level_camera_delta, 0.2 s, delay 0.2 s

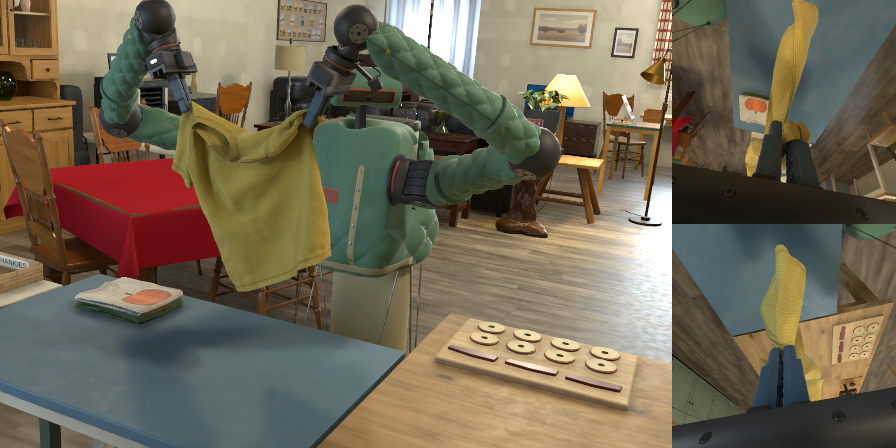R -326 172 1624, 38 91 -19, 44 0 90, 2. L -40 170 1482, -38 91 19, -45 0 -89, 7. Base. Camera 746, 2 25 97, 100 -6 0

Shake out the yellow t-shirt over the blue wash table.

R503492498499500499498 L494507503500500501499 B500500500
